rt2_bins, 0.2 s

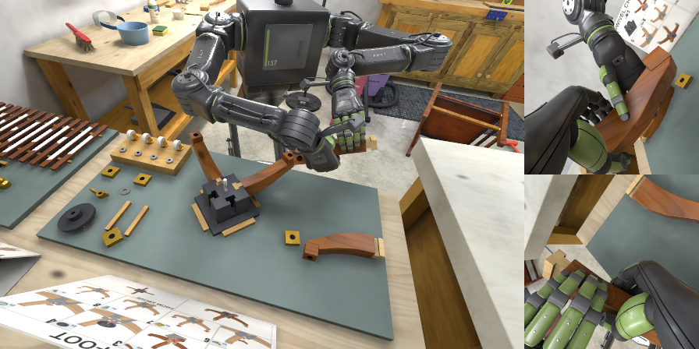R 484 10 971, -73 62 -29, 52 23 -82, 27, tips 19 30 124, 21 72 126, 4 71 125, -12 69 121, -27 67 109. L 490 44 986, 51 19 -84, -76 54 -35, 60, tips 16 -9 124, 20 -84 125, 4 -83 126, -12 -83 122, -26 -82 110. Base. Camera 922 -345 1385, -65 24 -72, 28 96 7

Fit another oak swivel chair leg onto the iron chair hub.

0 128 128 128 128 128 128 224 128 128 128 128 128 128 128 128 128 128 128 128 128 128 128 128 128 128 128 128 128 71 127 122 129 129 131 129 128 133 129 128 131 127 127 130 129 128 128 128
